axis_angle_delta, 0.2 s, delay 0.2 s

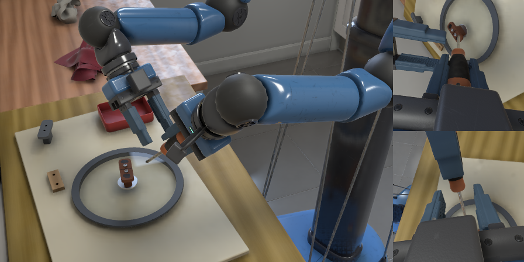R 522 -100 214, 2 70 -71, 100 -3 0, 44. L 521 -46 219, 1 -66 -75, 0 75 -66, 29. Base. Camera 972 492 801, -54 -57 -62, -72 69 -1

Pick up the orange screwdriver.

right position: -0.5 -7.4 -4.9; rotation: -0.25 0.08 -0.96 15.8
left position: -0.2 -1.8 0.1; rotation: 0.66 0.28 0.70 9.9; gripper: 0.0
